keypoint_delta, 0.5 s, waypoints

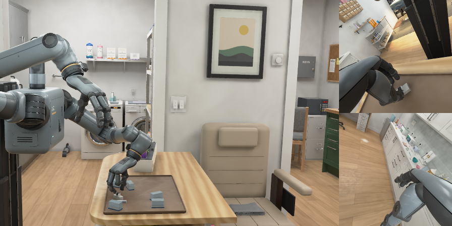R -222 164 1044, 0 100 1, 86 0 -51, 96, tips 17 -13 122, 29 106 123, 6 107 125, -18 107 121. L -204 513 1459, -4 100 -2, 73 4 68, 28, tips 17 -25 124, 26 -69 125, 6 -69 125, -13 -40 67. Base. Camera 1424, 0 13 99, 100 -3 0

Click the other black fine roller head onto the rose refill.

R500500500t500500500 L498501500498501496504501503t500500500i500500500m500500500r500500500 B500500500
